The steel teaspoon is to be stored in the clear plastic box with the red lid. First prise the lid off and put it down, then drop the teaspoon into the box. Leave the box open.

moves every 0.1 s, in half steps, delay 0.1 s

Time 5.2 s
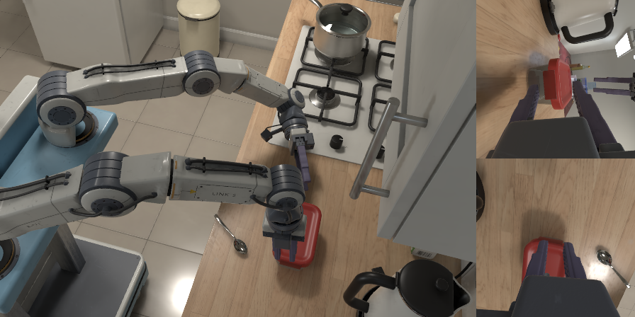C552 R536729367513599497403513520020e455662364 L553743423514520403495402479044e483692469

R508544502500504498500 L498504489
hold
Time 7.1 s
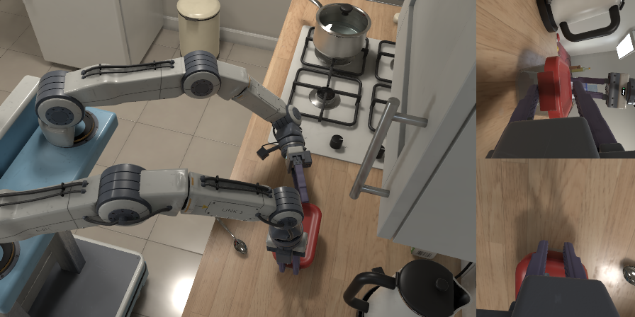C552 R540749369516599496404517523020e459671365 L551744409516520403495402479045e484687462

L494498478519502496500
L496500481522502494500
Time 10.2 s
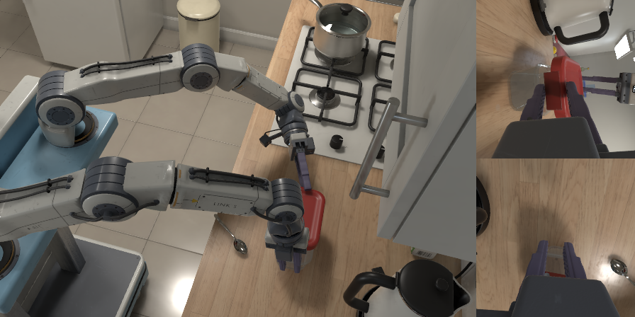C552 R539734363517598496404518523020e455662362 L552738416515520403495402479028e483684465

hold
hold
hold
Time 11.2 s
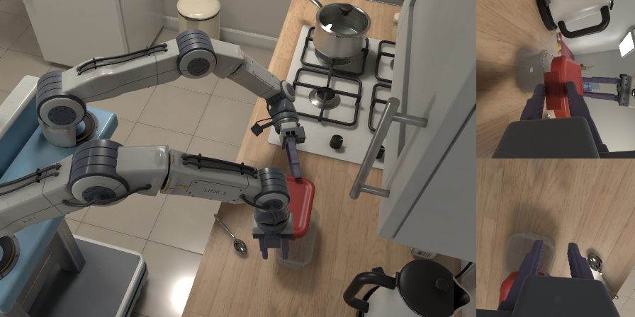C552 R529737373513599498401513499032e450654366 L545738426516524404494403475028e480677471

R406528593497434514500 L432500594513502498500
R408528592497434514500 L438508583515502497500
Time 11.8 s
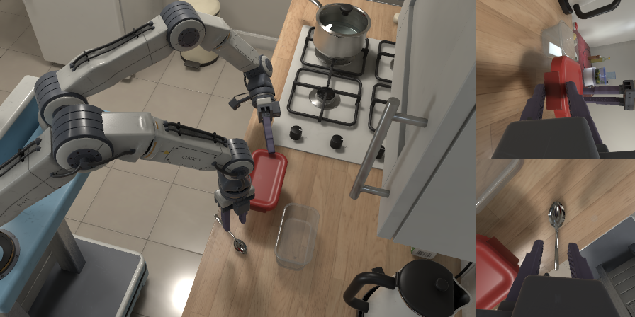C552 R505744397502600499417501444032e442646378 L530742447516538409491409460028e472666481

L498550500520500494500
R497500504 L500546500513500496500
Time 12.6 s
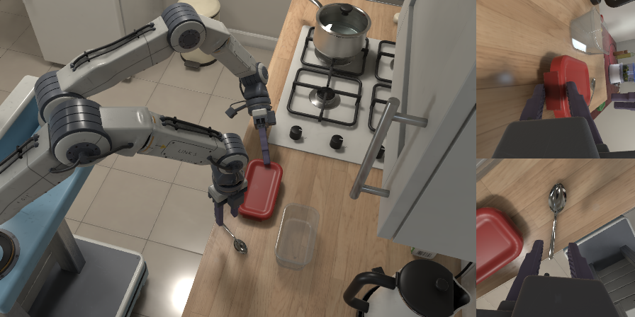C552 R503745399500600500420500440032e442646378 L530753447518549414488415449028e473668481

hold
L500500500
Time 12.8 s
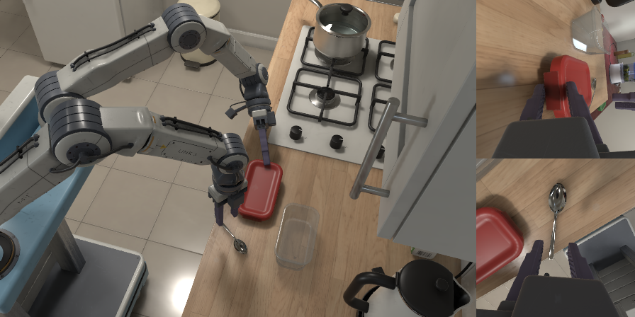C552 R503745399500600500420500440032e442646378 L530753447518549414488415449028e473668480

hold
R500506498 L500500500502500500510
R502516498 L500500500502500500508
R505536495 L499500504
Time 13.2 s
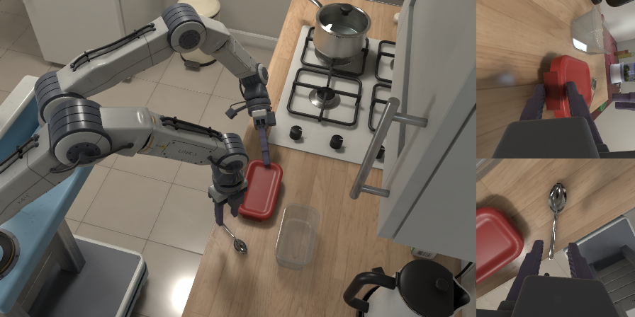C552 R503745399500600500420501440032e442646378 L530753447518549415488415449028e473668480

R508558491 L498500510
R508568491500500502500 L496496522
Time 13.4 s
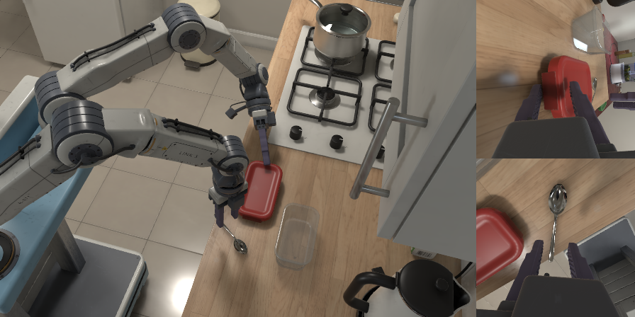C552 R504747399500600500420500440032e443647379 L530753447518549415488415448036e473668480

R507564493 L493490533
R505548497 L492468541
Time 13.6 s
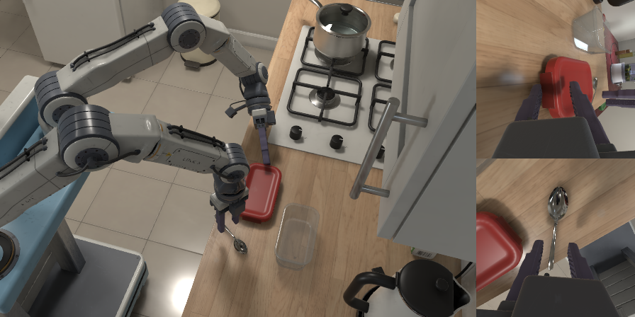C552 R504754398500600500420500440032e446652379 L529753449518550415488415448036e472668482

R502532498 L491438543
R500518498 L490412541
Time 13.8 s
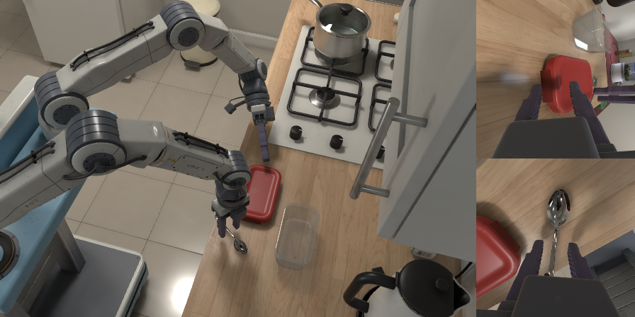C552 R505758398499600500420499440032e447653379 L529752452518549415488415448036e472667483

L491398537
L492408531
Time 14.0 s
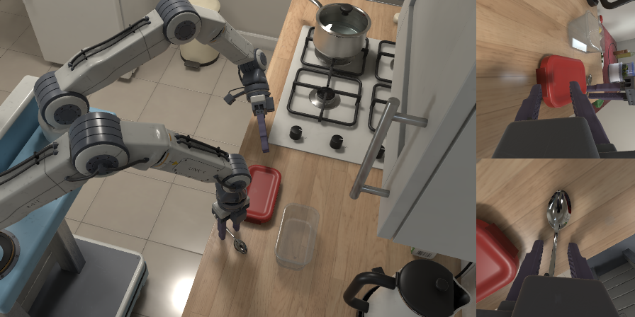C552 R505760397499600500420500440032e448654379 L528745455518550415488415448036e469663484

L495428524
L497456516
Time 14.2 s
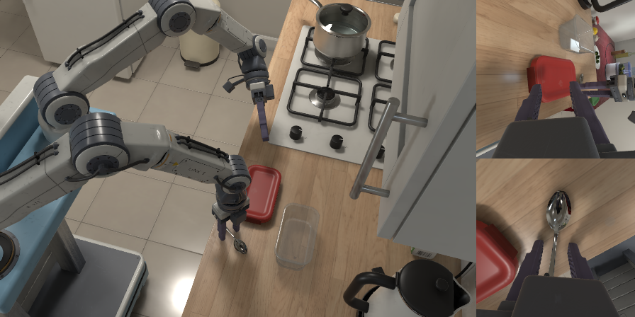C552 R505760397500600500420500440032e448654379 L527736458518550415488415448036e466658484

L498478508
hold
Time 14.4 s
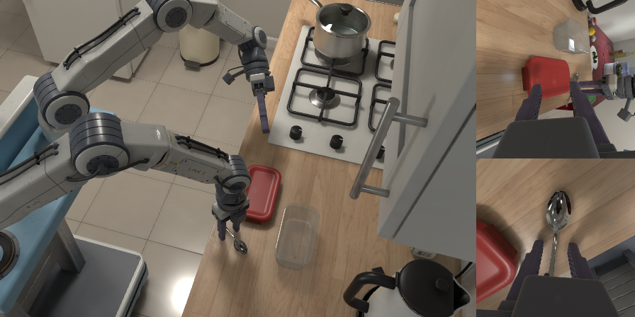C552 R505760397500600500420500440032e448654379 L527732460518550415488415448036e465656484

L500498500
hold
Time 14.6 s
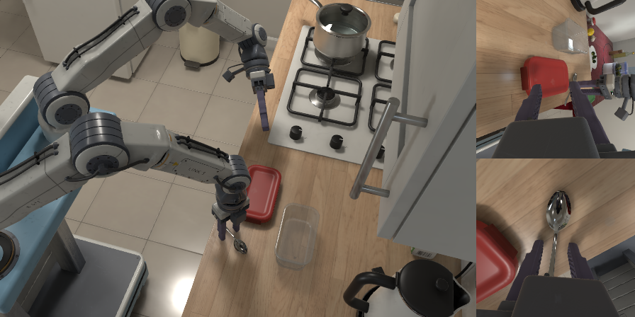C552 R505760397500600500420500440032e448654379 L527731460518550415488415448036e464656484

hold
R500500500500500500468
hold
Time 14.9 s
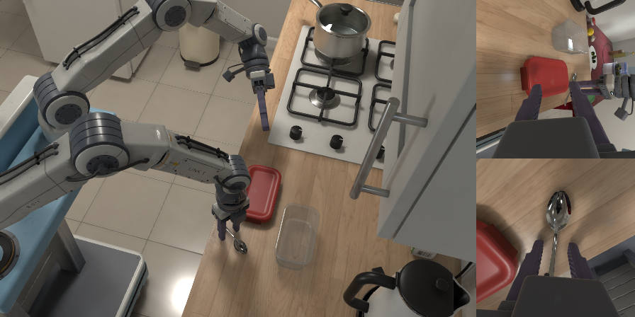C552 R505760397500600500420500440032e448654379 L527731460518550415488415448036e464656484

hold
hold
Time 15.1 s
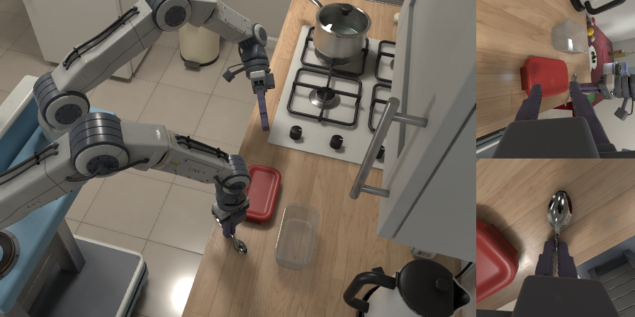C552 R505760397500600500420500440005e448654379 L527731460518550415488415448036e464656484

R500494500
R500486500
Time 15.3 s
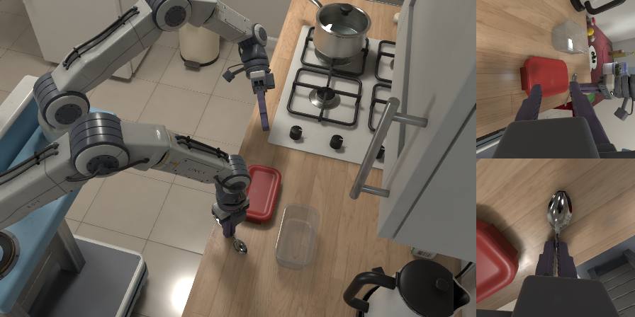C552 R505760397500600500420500440005e448654379 L527731460518550415488415448036e464656484

R502466500
R504440499
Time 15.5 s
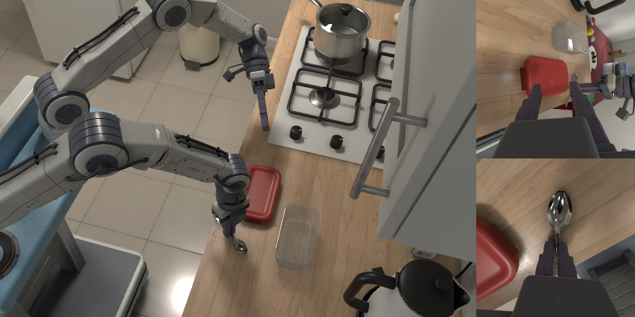C552 R505759397500600500420500440005e447654379 L527731460518550415488415448036e464656484

R513418498500502498500
R521404496502506498500
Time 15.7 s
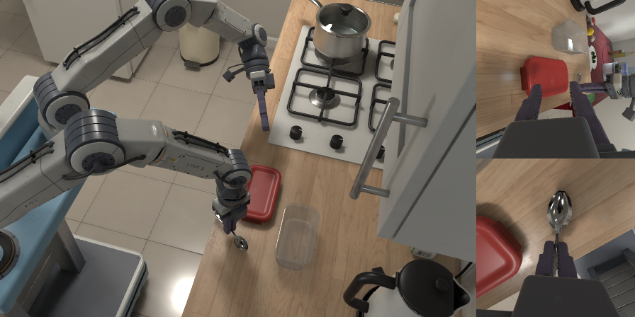C552 R505754397500600500420500440005e446652379 L527731460518550415488415448036e464656484

R536412495507516495500
R552430494512528492500
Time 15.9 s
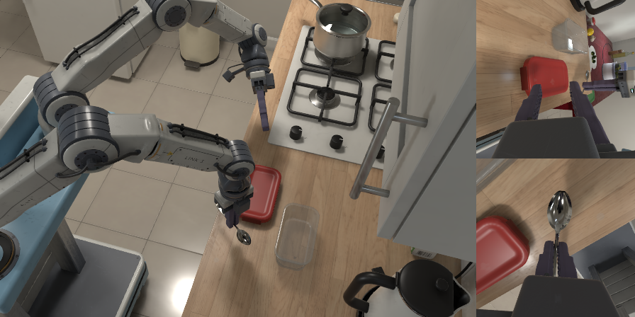C552 R508743397501600501418502442005e444648377 L527731460518550415488415448036e464656484

R567456493517540485500
R579476491524550482500
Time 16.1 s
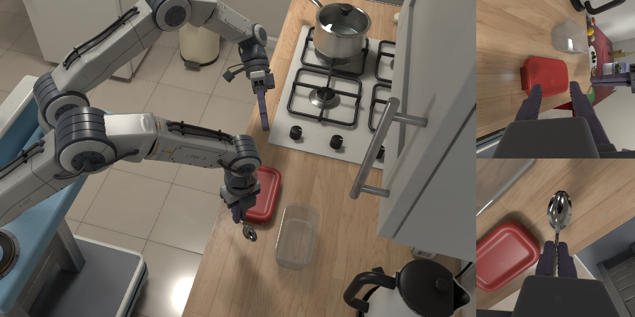C552 R512739397503600504414505448005e444648376 L527731460518550415488415448036e464656484

R587488491527556479500
R592492490529560479500
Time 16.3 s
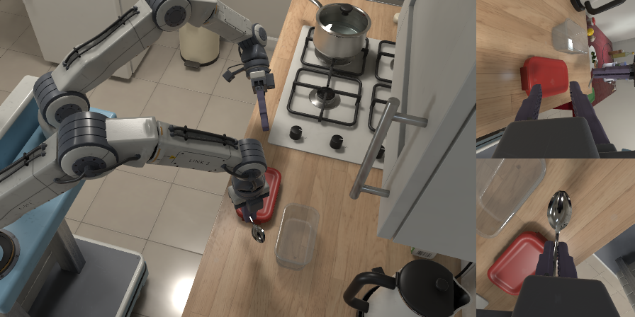C552 R519738396510599510408513463005e445649374 L527731460518550415488415448036e464656484

R592494490529562479500
R592494488529562479500
